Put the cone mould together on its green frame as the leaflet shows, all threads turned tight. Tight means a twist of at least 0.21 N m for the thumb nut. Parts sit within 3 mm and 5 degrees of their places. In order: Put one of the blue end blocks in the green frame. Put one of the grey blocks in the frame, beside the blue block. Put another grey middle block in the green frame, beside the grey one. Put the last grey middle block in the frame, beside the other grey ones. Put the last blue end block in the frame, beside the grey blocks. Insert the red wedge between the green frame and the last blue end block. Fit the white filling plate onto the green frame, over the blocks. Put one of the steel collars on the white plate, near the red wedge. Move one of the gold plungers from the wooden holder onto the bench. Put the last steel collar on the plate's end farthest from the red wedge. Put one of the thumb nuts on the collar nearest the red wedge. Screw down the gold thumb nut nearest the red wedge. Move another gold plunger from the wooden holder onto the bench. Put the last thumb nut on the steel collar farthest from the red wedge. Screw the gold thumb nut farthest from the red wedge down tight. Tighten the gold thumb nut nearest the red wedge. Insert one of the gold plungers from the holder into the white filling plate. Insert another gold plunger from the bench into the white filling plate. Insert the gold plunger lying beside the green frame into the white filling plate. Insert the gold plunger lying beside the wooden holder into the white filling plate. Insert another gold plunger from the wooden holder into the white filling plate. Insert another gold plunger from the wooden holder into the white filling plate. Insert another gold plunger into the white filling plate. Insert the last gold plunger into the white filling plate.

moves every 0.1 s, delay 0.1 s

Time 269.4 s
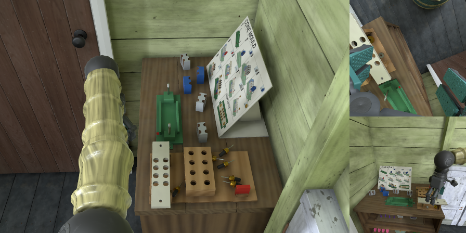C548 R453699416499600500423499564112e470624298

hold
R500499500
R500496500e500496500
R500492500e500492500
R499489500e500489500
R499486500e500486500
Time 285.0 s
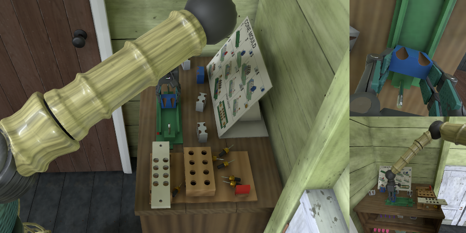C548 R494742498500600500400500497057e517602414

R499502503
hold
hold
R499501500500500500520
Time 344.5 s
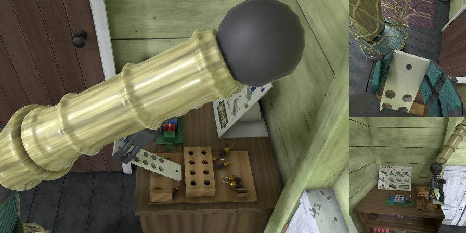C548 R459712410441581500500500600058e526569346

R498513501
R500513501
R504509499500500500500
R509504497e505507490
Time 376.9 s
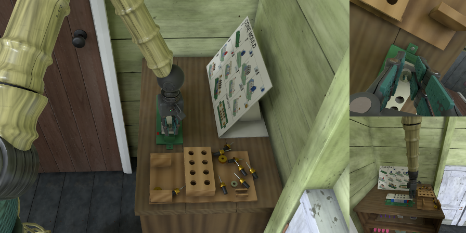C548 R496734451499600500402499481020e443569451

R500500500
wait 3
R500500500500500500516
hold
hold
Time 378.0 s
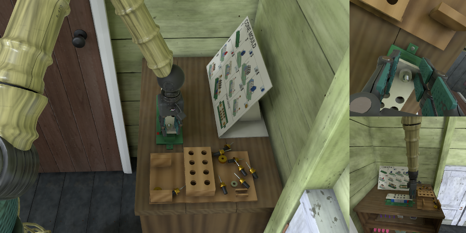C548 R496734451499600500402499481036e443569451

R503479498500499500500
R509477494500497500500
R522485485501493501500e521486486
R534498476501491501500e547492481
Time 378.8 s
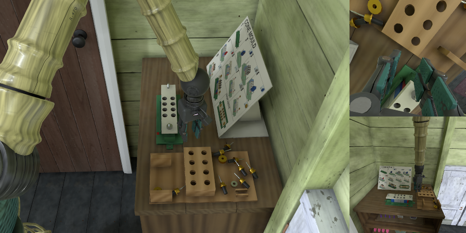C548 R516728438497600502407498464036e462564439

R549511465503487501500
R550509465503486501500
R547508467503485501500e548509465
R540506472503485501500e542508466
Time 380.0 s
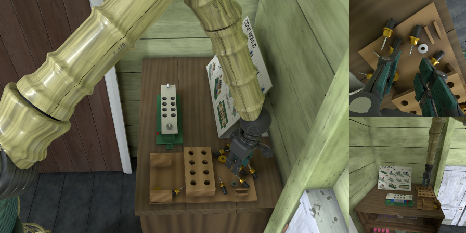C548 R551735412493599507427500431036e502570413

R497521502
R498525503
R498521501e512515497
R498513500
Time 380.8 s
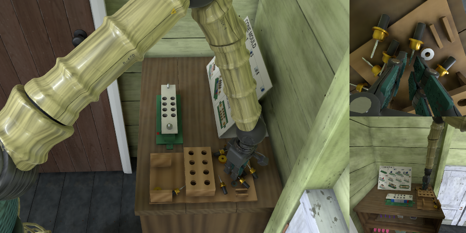C548 R550747413493599507427500432016e508579413

R500500500500500500484
hold
R499499500
hold
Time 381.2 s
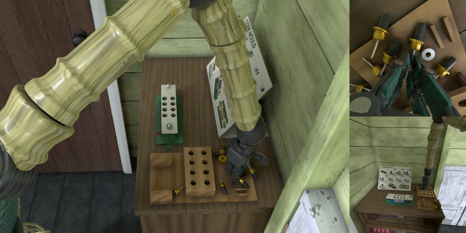C548 R550747413492599507427500432002e508579413

R499498499
R500492499
R500484500
R498477504500501500500
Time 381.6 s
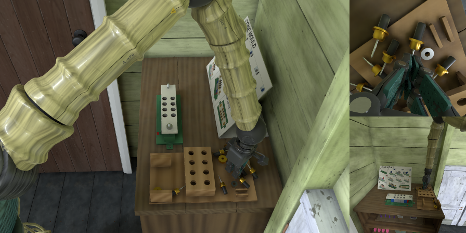C548 R550746413492599508427500432001e507578413

R495474510500502500500e481482508
R488479526500503500500e474486518
R481486541499504500500e467493529
R475493551499506500500
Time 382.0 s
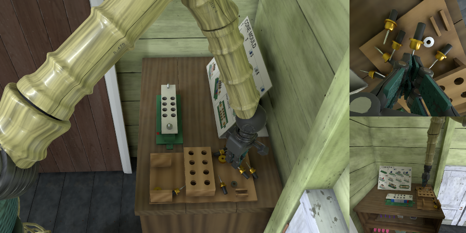C548 R548736419493599509425500434001e499571417

R472495555500506500500
R471496555500507500500e460503535
R470498555500507500500e460505533
R469503553500507500500e461508531
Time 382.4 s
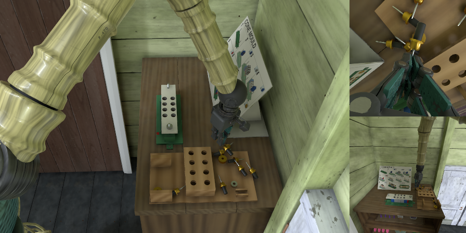C548 R537734442493599508419499441001e482572433

R468508551500507500500e464512529
R472516542501507499500
R478523532501506500500
R488526516501504500500
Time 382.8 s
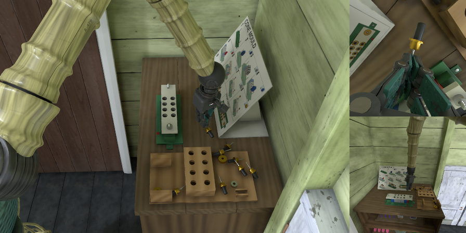C548 R524737463495600508413500450001e467577446

R496525505
R500518500501501500500
R500511499
hold
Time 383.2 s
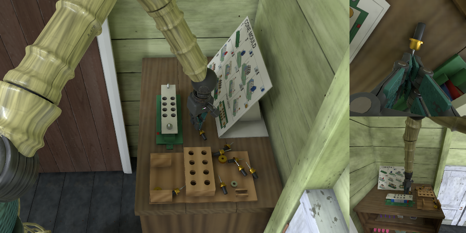C548 R521748468495599509412500453001e468585450

R499500500
hold
hold
R500500499500500500514
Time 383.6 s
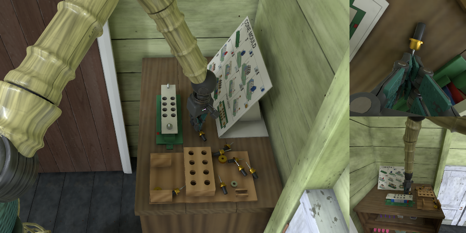C548 R521748468495599510411500453001e468586450

hold
hold
hold
R500498500
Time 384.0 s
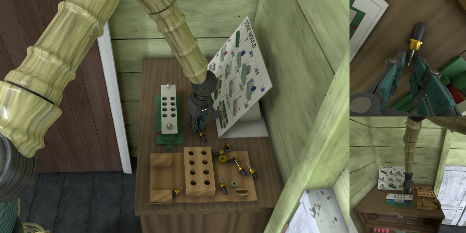C548 R521749468495599510411500454020e469586450

R500492500e498494498
R501484498e495488497
R504476492499501500500e493483495
R509473484e495480492
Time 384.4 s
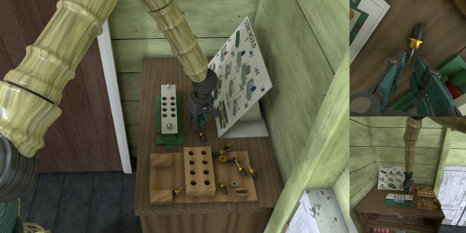C548 R521745467495599510411500454020e468583449

R519478470498502499500e506483488
R526485456498503499500e517486484
R529489447497504499500e524488480
R528491444497504499500e525490479
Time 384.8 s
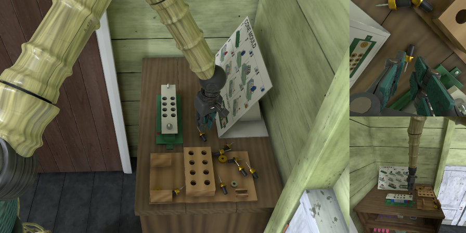C548 R528736455496600508410500456020e470576443

R526492443497503499500e524492480
R524495442497503498500e525495480
R522502445496503498500e526500481
R520507451497503499500
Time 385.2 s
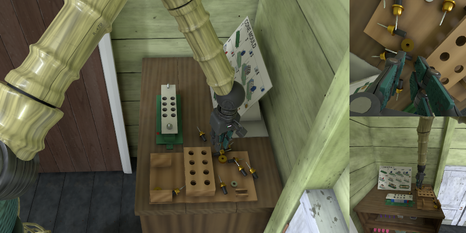C548 R540733430498600504408500461020e481572434

R515508464498502499500
R509506477498501499500
R503503490
hold
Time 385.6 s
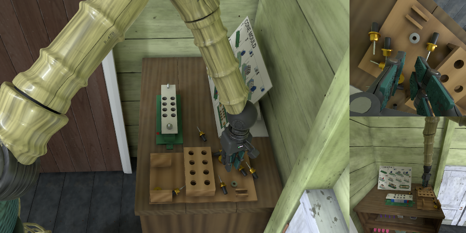C548 R546736414499600501407499464020e491573427

hold
hold
R500507500500500499509
R499516500
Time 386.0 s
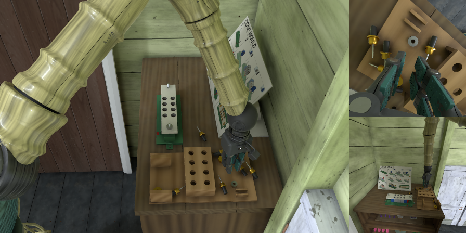C548 R546737413499600500407499464020e491574427

R499525500
R500528500e517520497
R500523500e516516495
R500514499
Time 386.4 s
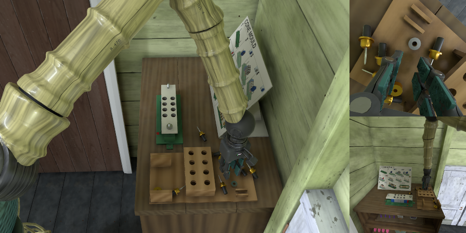C548 R546746413500600500407500464029e496581427

R500505495
R502501490
R504499487
R505500487
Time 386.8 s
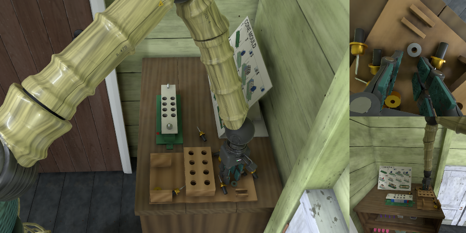C548 R547750411500600500407500464029e500583424

R503500492
hold
hold
hold
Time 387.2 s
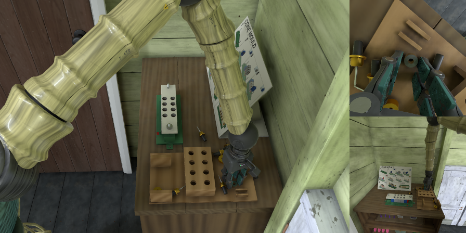C548 R549750407500600500407500464029e503583422

hold
R500500500500500500486
hold
hold
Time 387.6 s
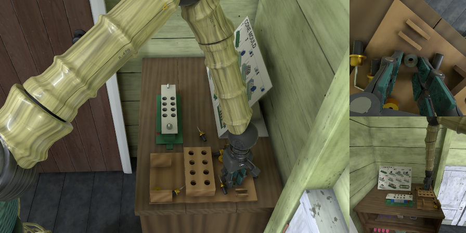C548 R549750407500600500407500464029e502583422

hold
hold
R500499500500500500493
R500495500500500500504
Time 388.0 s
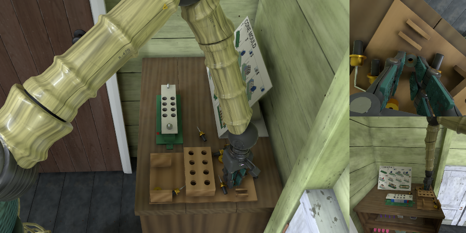C548 R549750407500600500407500464020e502583422

R499487500
R497478505e486485505
R494473513e476482512
R488472527e465484522
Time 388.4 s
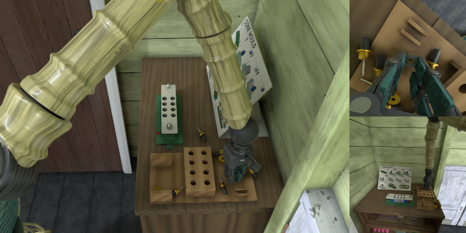C548 R548744409500600500407500464020e499579423

R480474543e453488532
R475477553e446492537
R472480556e445496536
R472482556e446498532
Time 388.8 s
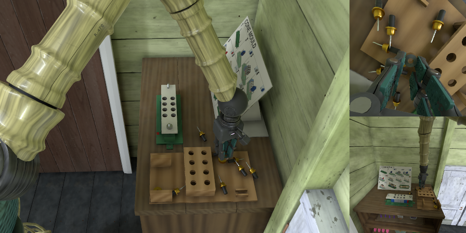C548 R540733428500600500407500464020e481573435

R471484557e447499528
R469485557e448501524
R469485557500500500500e449502521
R468487556e451504519
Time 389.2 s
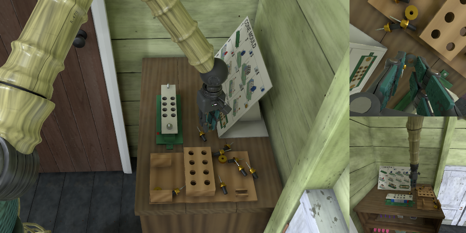C548 R528726453500600500407500464020e458573448

R468488556e453506517
R467491556e456509515
R467494556e459512513
R466498556e471508508
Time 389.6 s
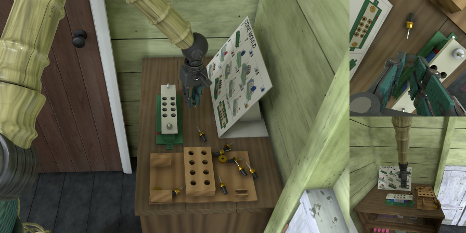C548 R514721477500600500407500464020e436576456

R465502556500500500500e479507506
R467506554e488508505
R469512550e491513507
R474514540e491516508
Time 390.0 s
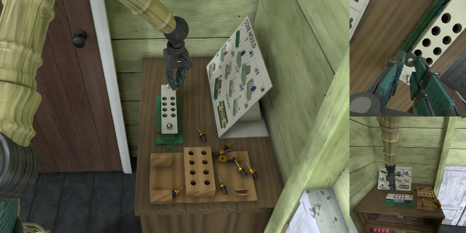C548 R499723501500600499407500464020e425581460

R482512527
R491507514
hold
R500500500
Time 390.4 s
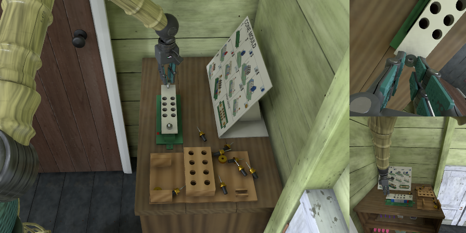C548 R493727512500600499407500464020e422587463

hold
hold
R500500500
R500502499
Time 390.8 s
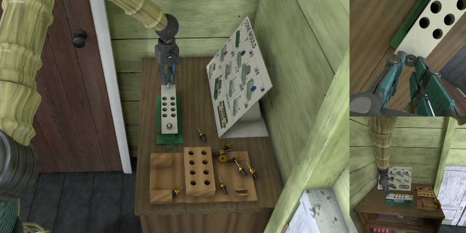C548 R493728512500600500407500464020e422587463

R500505499
R500506499
R500500500
hold
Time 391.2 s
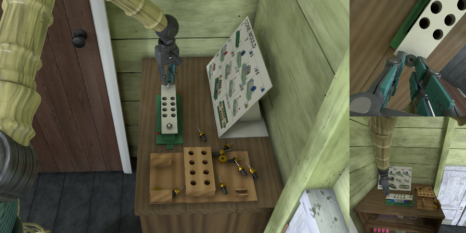C548 R493728511500600500407500464020e422587463

hold
hold
hold
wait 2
R500500500501501500500e504496498
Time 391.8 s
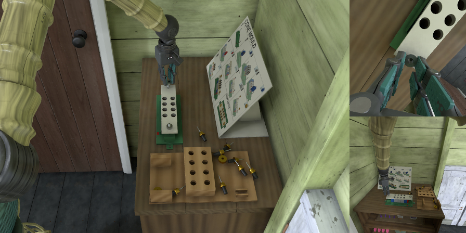C548 R493728511500600500407500464020e422587463

Re508494497
Re509494497
hold
Re506497498
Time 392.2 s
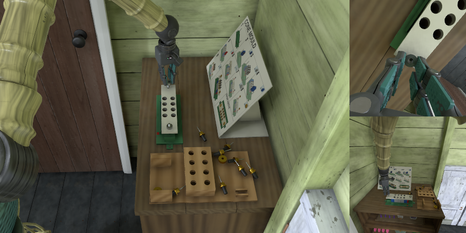C548 R493728511500600500406500465020e424586462

R499501501
hold
R498501501
R498501500
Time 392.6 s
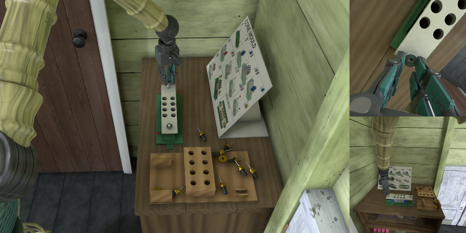C548 R493728512500600500406500465020e426585462

R498501499
hold
R500499499
R500499498
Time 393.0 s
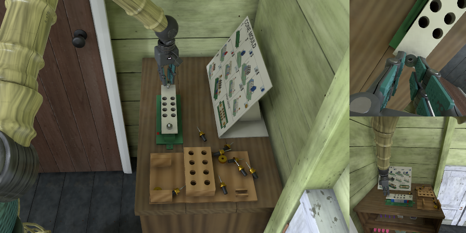C548 R492729511500600500406500465020e425585462

R501499498
R502500499
R502500500
R500501501
